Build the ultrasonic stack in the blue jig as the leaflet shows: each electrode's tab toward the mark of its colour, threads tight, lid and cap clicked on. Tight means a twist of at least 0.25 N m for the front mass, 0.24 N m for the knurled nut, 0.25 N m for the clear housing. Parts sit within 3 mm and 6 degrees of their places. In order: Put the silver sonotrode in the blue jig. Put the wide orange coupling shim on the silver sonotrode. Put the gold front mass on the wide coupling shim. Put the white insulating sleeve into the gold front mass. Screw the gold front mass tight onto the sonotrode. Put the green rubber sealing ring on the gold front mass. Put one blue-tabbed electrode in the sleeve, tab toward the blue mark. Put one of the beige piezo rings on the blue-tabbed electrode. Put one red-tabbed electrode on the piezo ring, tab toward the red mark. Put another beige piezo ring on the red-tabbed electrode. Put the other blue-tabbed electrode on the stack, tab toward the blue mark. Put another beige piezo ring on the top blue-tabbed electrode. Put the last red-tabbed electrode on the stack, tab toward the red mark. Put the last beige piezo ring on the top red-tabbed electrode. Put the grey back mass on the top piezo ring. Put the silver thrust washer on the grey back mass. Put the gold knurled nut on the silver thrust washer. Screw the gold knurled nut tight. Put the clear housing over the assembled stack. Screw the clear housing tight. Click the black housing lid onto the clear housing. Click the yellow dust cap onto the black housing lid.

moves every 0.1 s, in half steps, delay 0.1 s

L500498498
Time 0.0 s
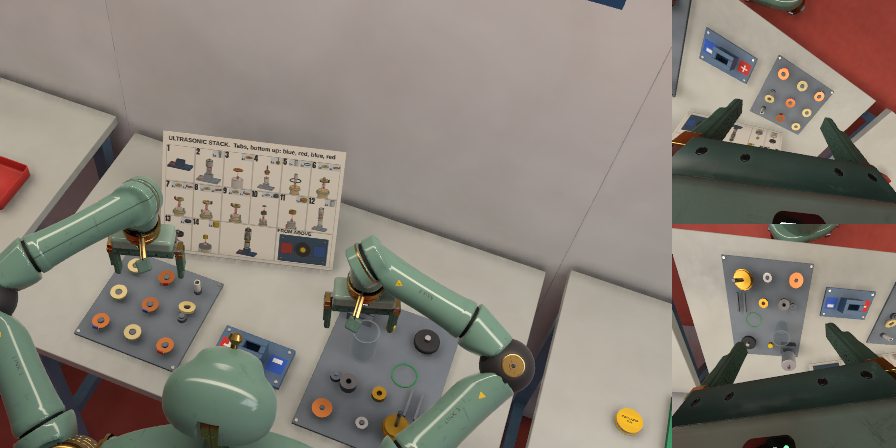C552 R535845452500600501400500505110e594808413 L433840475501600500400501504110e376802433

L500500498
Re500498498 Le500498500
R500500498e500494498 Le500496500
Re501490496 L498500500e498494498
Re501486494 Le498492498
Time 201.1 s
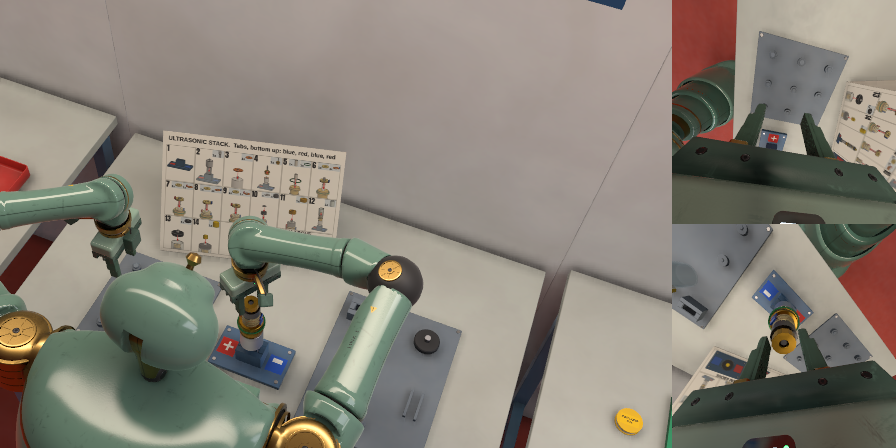C552 R483858470501600500426501433040e545785437 L415859492501600500535500594050e346805470

R500498500500392500500
R500498500502392500500
R500500498502392500500
R500500498500392500500
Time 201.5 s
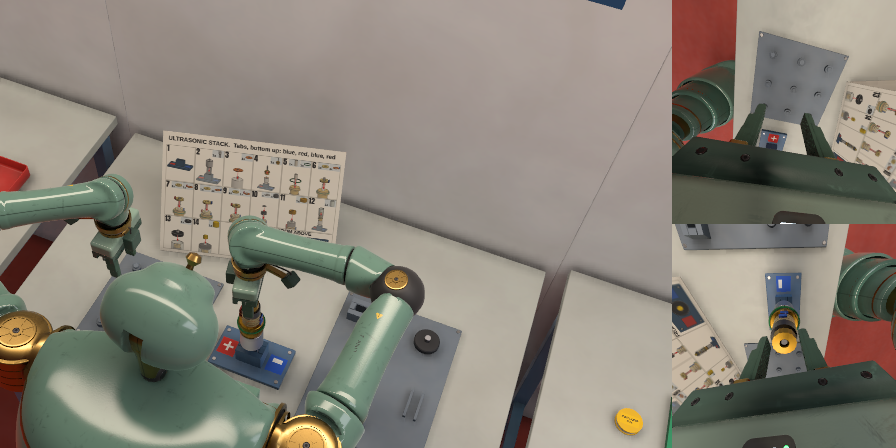C552 R483858470501600501495501400040e547793438 L415859492501600500535500594050e346805470

R498500498500392500500
R498500500500392500500
R500500500500392500500
R500500500500392500500
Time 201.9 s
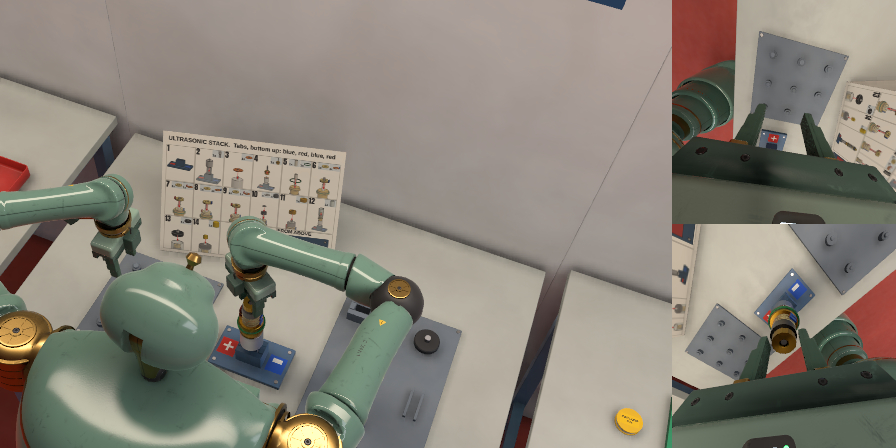C552 R483858470501600500567500426040e547801438 L415859492501600500535500594050e346805470

R500500498502392502500
R500498498502392502500e498544498
R500498500502392500500
R498500500500392500500
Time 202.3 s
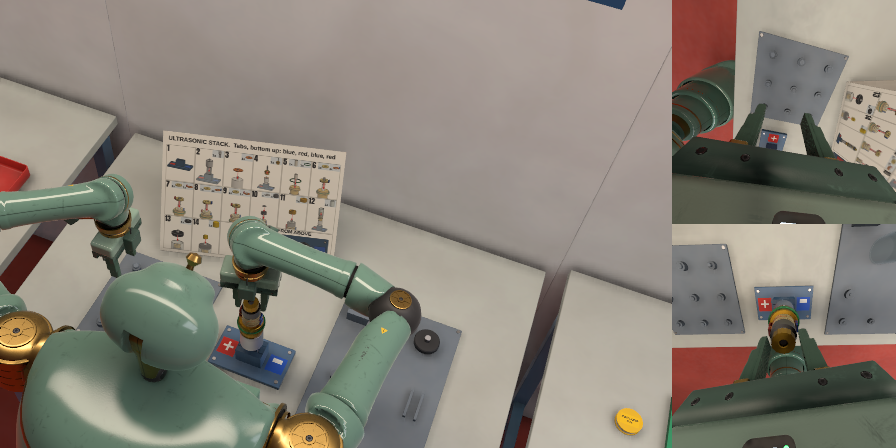C552 R483858470500600500600500495040e547809437 L415859492501600500535500594050e347805470

R500500500500392500500
R500500498502392500500
R500500498502392500500e489542496
R500500500500392500500
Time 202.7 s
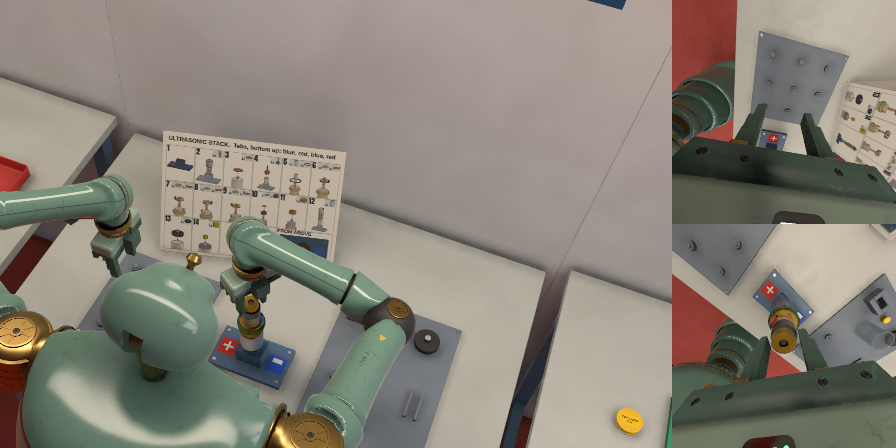C552 R483858470500600500575500567040e546816437 L415859492501600500535500594050e346805470

R500500500500408500500
R500500498500448500500
R500498498502498500486
R500498500500554498500
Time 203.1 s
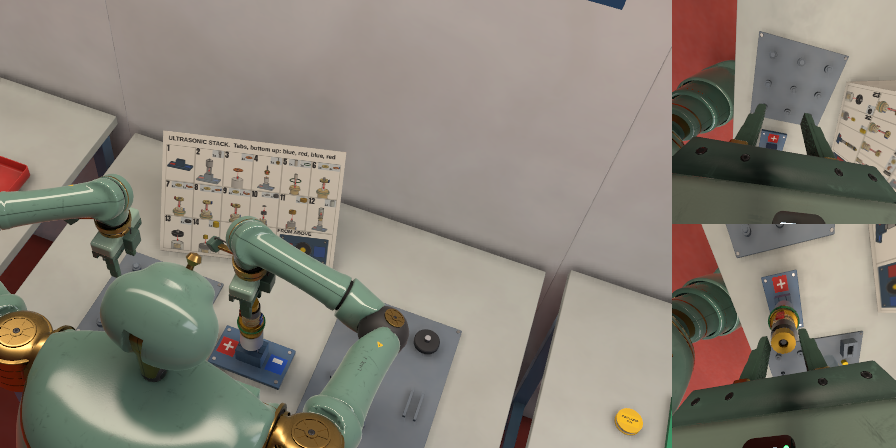C552 R483858470500600500532500595036e544823436 L415859492501600500535500594050e346805470

R500500500500592498500e507470504
R500500500500608500500
R500500498500610500494
R500500498500610500500
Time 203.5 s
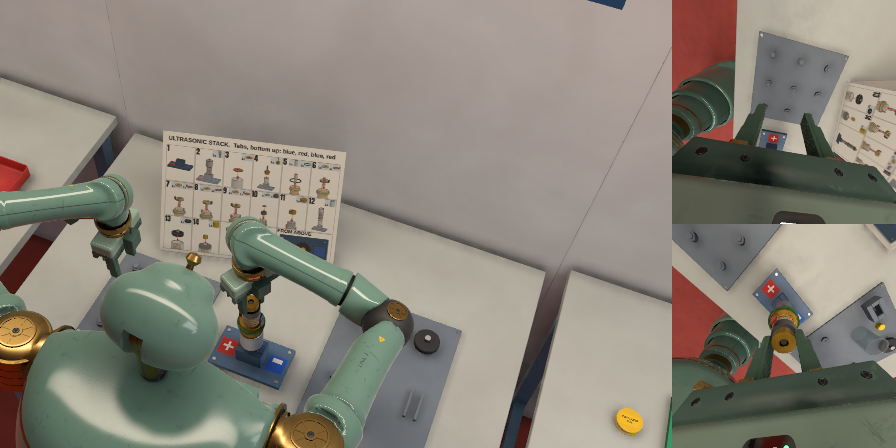C552 R483858470500600500582499557031e545817437 L415859492501600500535500594050e347805470

R500500500500608500500
R500500500498608500500e503466505
R500500500498608500500
R500500498500608498500
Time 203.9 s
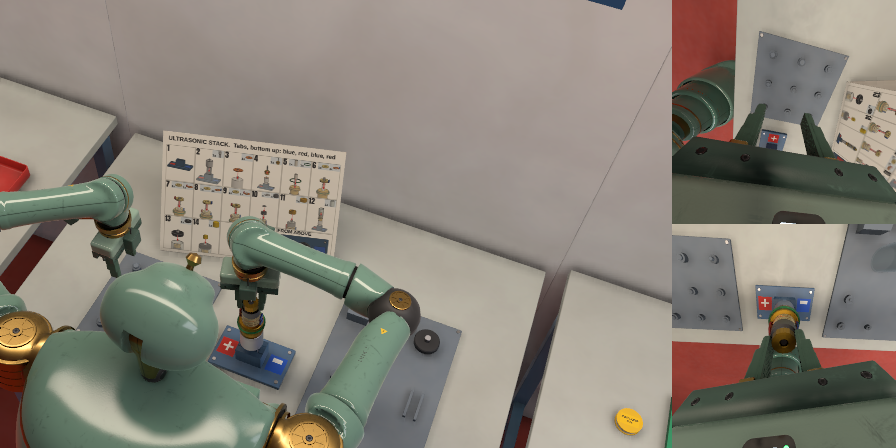C552 R483859470500600500598500482031e547809437 L415859492501600500535500594050e347805470

R500500498500608498500
R500500498498608500500
R500500500498610500500e498466502
R500500500498610500500
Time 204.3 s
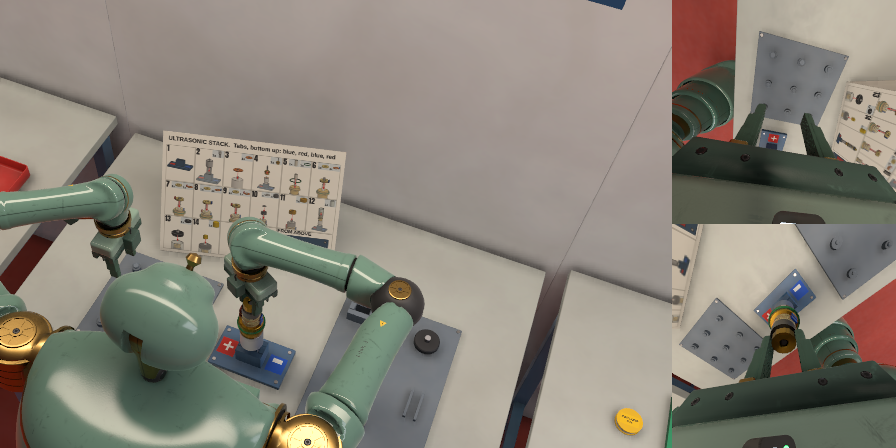C552 R483859470500600501557500418031e548801438 L415859492501600500535500594050e346805470

R500500498498608498500
R500500498498608498500
R500500498498608500500
R500500498500608500500
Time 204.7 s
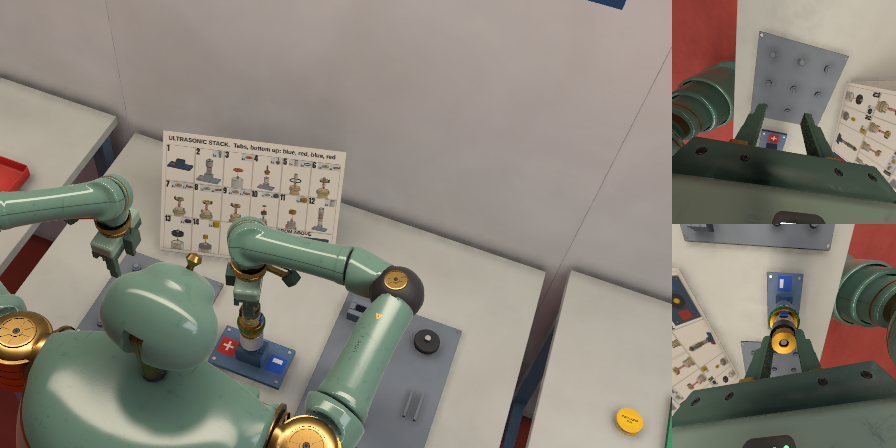C552 R483859470501600500482501402031e546793438 L415859492501600500535500594050e346805470

R500500498500608500500
R500500498500608500500
R500500500498608500500
R500500498498608500500
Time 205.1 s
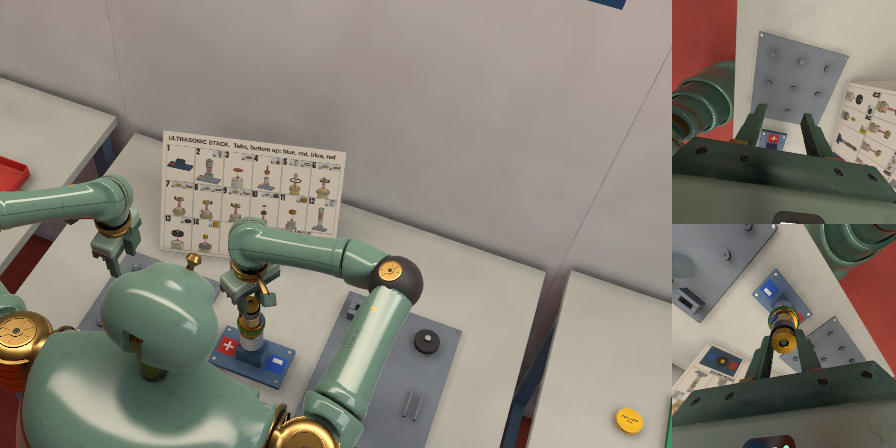C552 R483859470500600501418501443031e545785437 L415859492501600500535500594050e346805470

R500500498500610500500
R500500498500610498500
R500500498498608498500
R500500498498608500500
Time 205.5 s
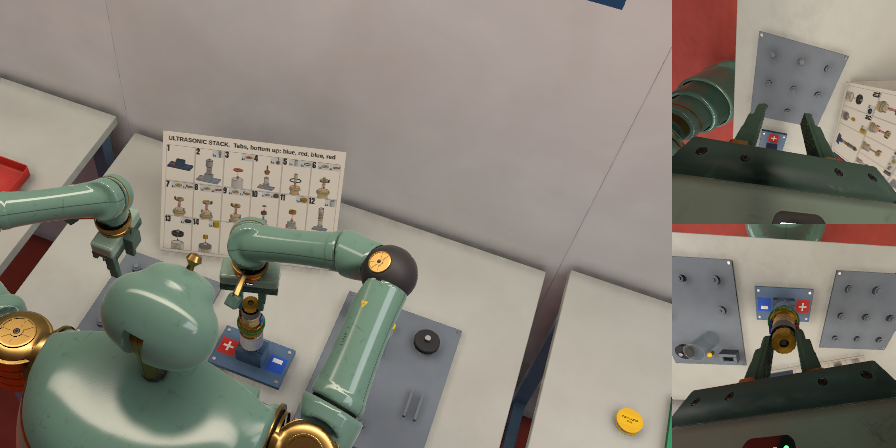C552 R483859470500600500402500518031e541777437 L415859492501600500535500594050e346805470

R500500500500608500500e477464495
R500500500500608498500
R500500498500592498500
R500500498500552500500
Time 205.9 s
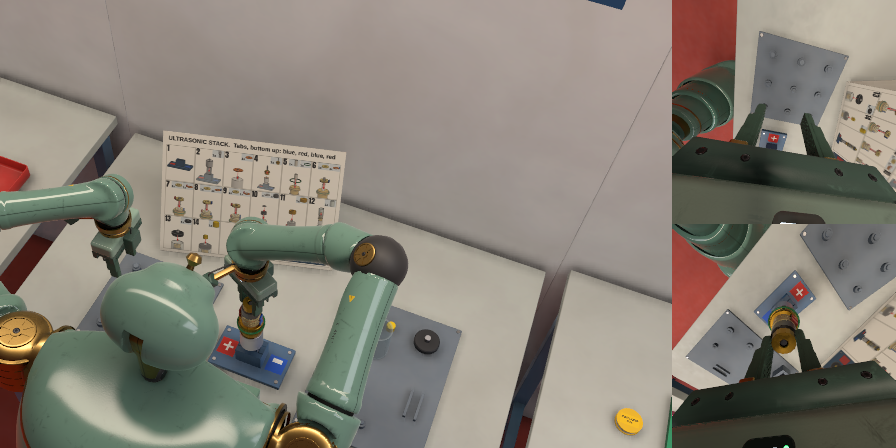C552 R483859470500600501442500581031e536769436 L415859492501600500535500594050e347805470

hold
hold
hold
R500500500500500500514
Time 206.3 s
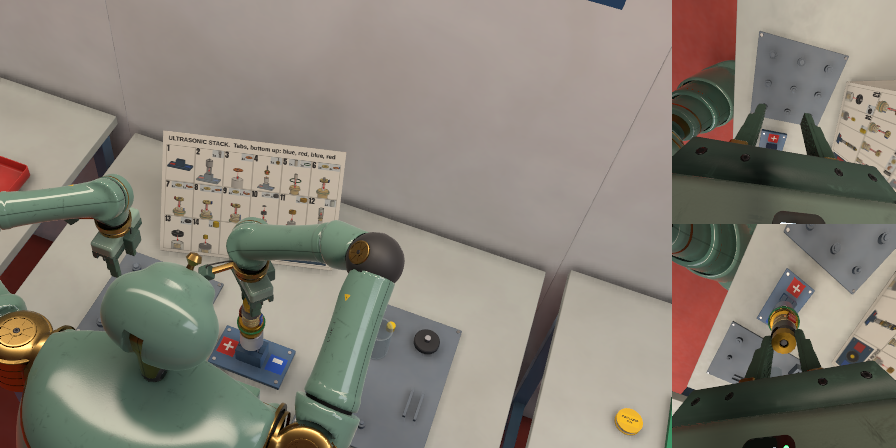C552 R483859470500600501454499589031e534766435 L415859492501600500535500594050e347805470

R500500500500500500509
hold
hold
R500498498500482500500
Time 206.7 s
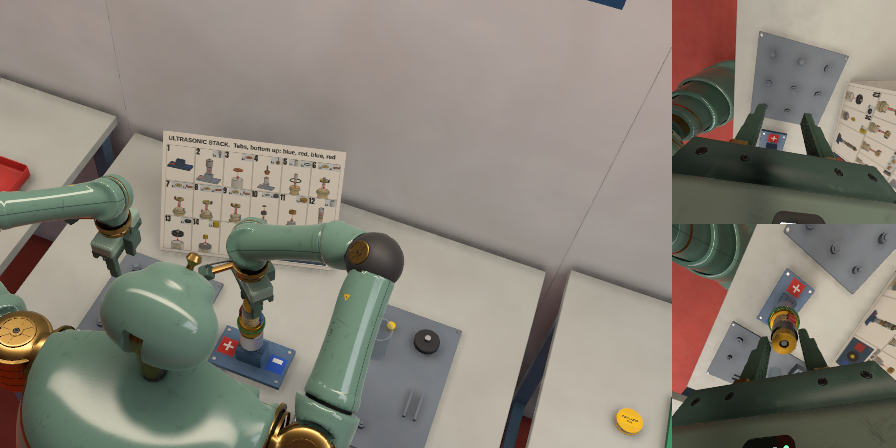C552 R483859470500600501454500589040e534766435 L415859492501600500535500594050e346805470

R500498498500442500500
R500500498500406500500
R500500500500390500500
R500500500500386500500
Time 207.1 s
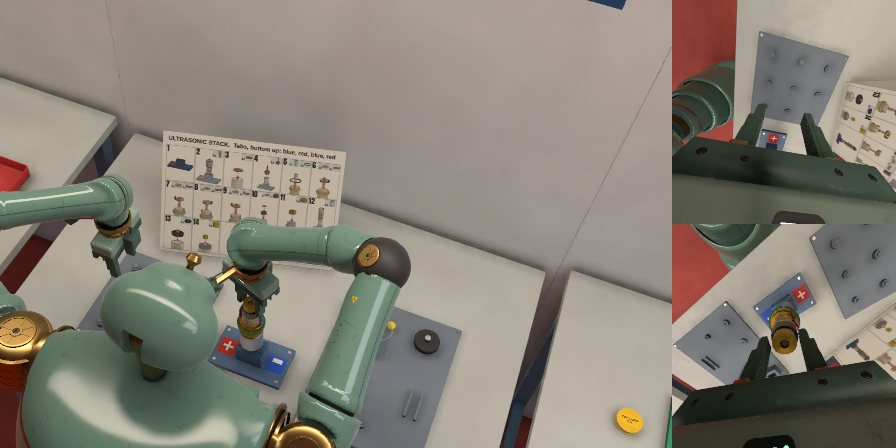C552 R483859470500600500419500558040e537770436 L415859492501600500535500594050e346805470

R500498500500386500500
R498500498500386500500
R500500500502388500500
R500500500500388500500
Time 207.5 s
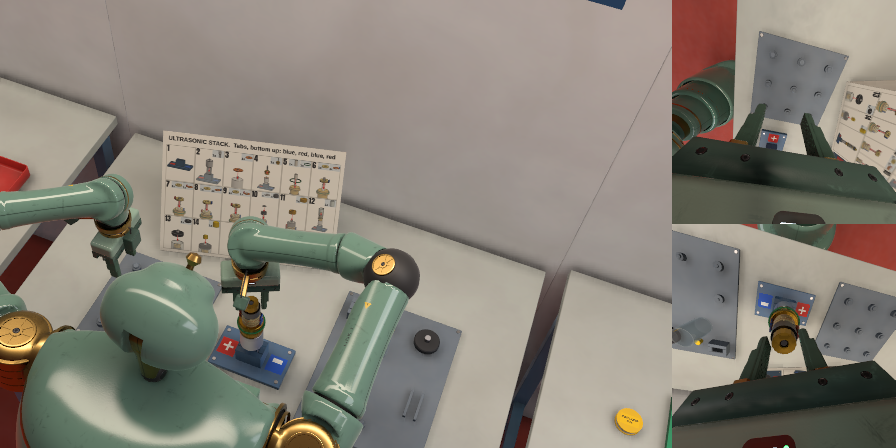C552 R483859470501600500402501480040e542780437 L415859492501600500535500594050e346805470

R500500500500388500500
R500500498500386500500
R500500498500386500500
R500498498500386500500
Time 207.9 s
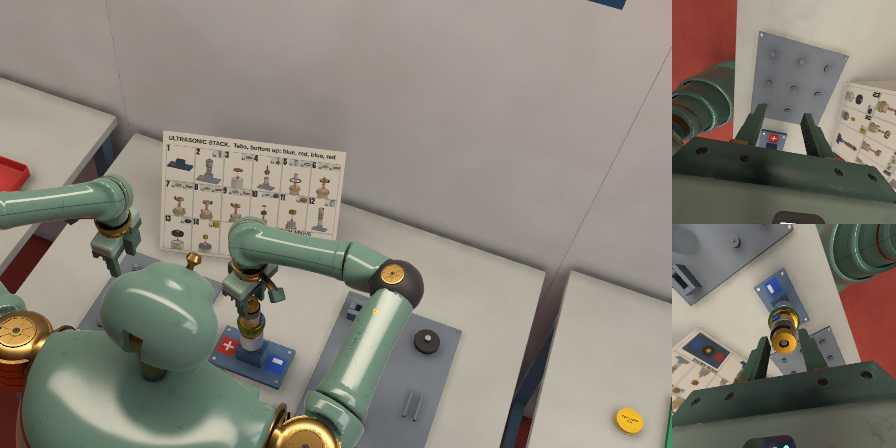C552 R483859470501600500448500415040e545788438 L415859492501600500535500594050e346805470

R498500500500388500500
R498500500502388500500
R500500498502388502500
R500500498500388500500
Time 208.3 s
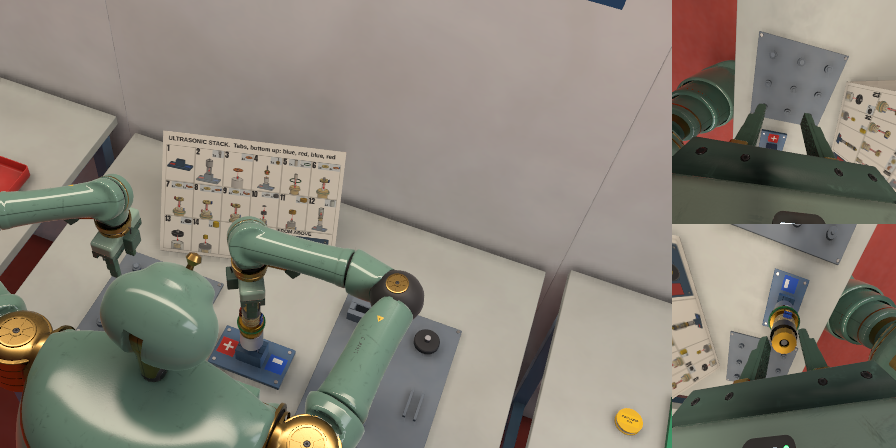C552 R483859470501600500526500403040e547796438 L415859492501600500535500594050e346805470

R500500500500386500500
R498498500500386500500
R500498500502388500500
R500500498502388500500e498546498
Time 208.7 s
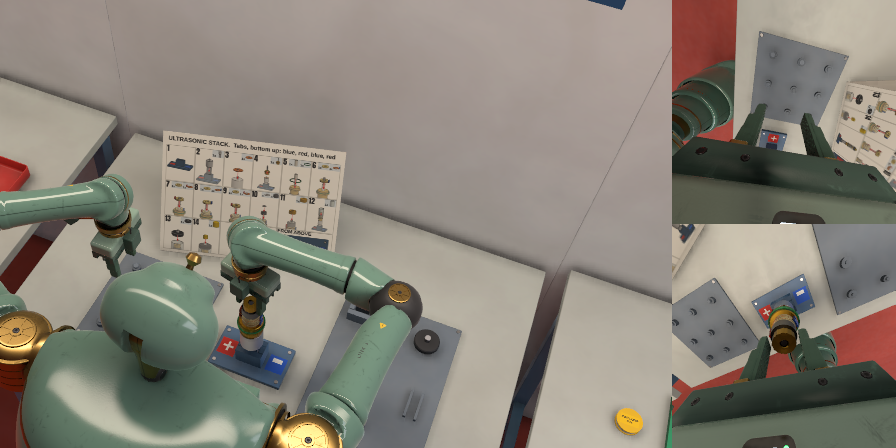C552 R483859470501600500588499453040e547804438 L415859492501600500535500594050e346805470

R500500498500386500500
R500500500500386500500
R500498500502388500500
R500500498500388500500
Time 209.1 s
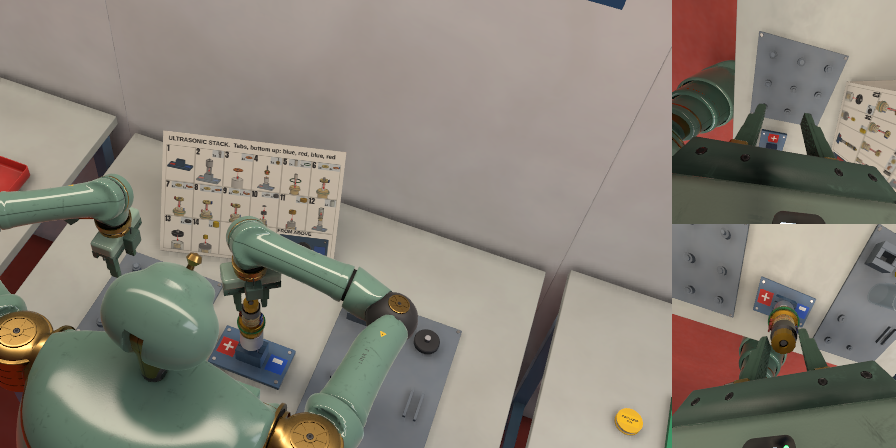C552 R483859470501600500595499533040e547813437 L415859492501600500535500594050e346805470

R500500498500388500500e489542496
R500500500500404500500
R500500500500446500500
R498500500500482500500
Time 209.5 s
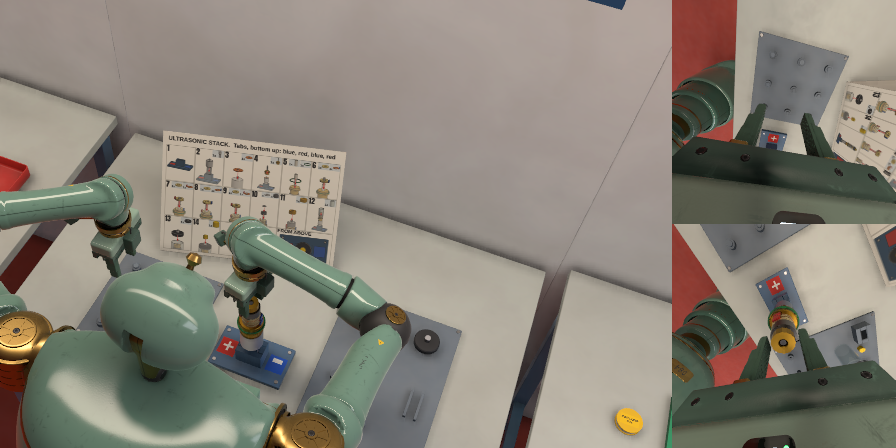C552 R483859470501600500549499587040e545821436 L415859492501600500535500594050e346805470

hold
hold
R500498498500502500482
hold
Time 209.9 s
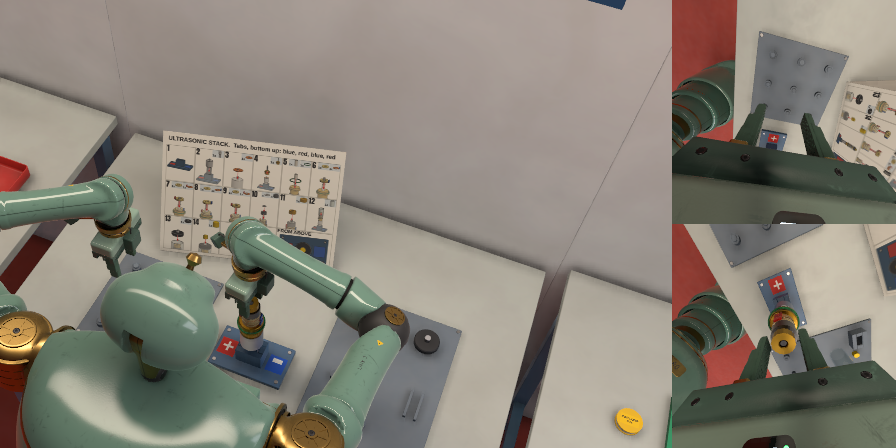C552 R483859470501600500547500588040e544821436 L415859492501600500535500594050e346805470

hold
hold
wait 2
R500500498500542500500
R500500498500586500500
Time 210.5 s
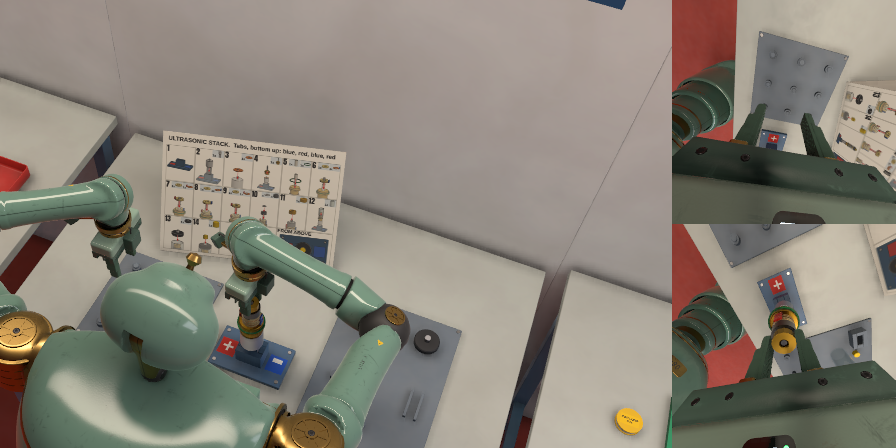C552 R483859470501600500549500587031e544821436 L415859492501600500535500594050e346805470

R500500498500606500500e510466502
R500500500500606500500
R500500500500606500500
R500500498498606500500
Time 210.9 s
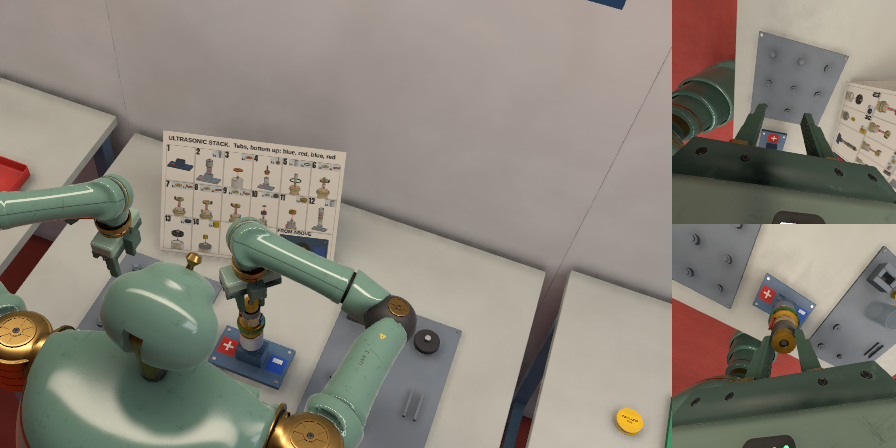C552 R483859470500600501595500530031e546815437 L415859492501600500535500594050e347805470

R500500498498608500500
R500500500498608498500e503466503
R500500500500606498500
R500500498500606498500
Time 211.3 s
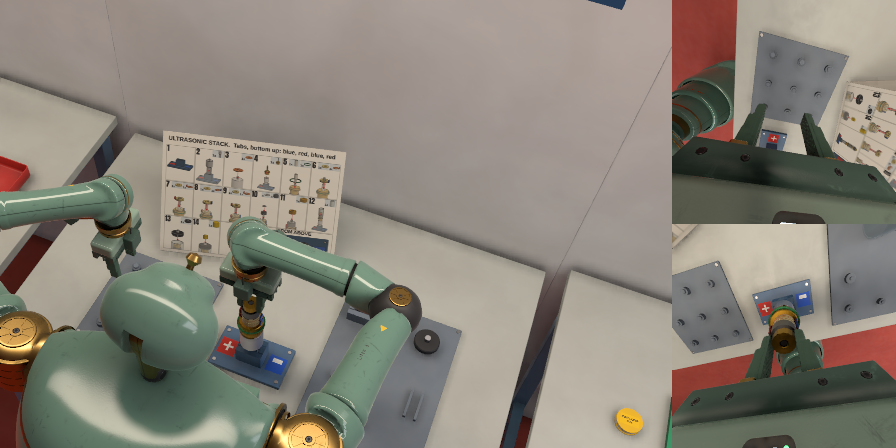C552 R483859470500600500589500455031e547807438 L415859492501600500535500594050e347805470

R500500498500606500500
R500500498498608500500
R500500500498608500500
R500500500498606500500
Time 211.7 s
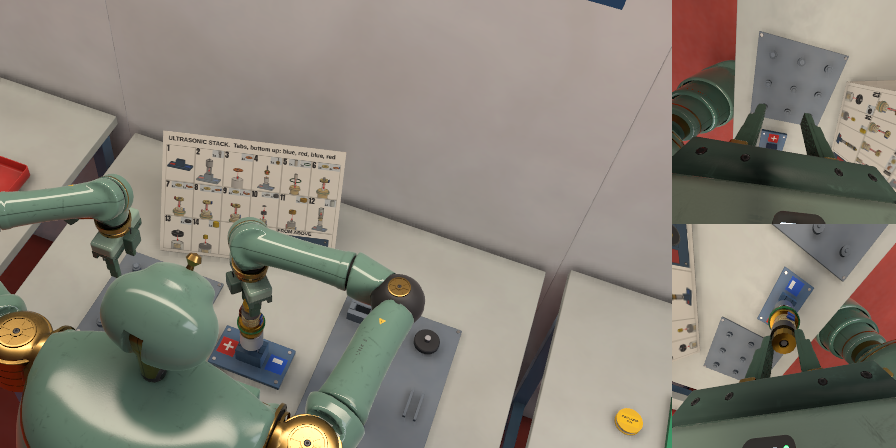C552 R483859470500600500532500405030e547799438 L415859492501600500535500594050e347805470

R500500498500606500500
R500500498500604498500
R500500498498588498500e489474502
R500500500498568500500
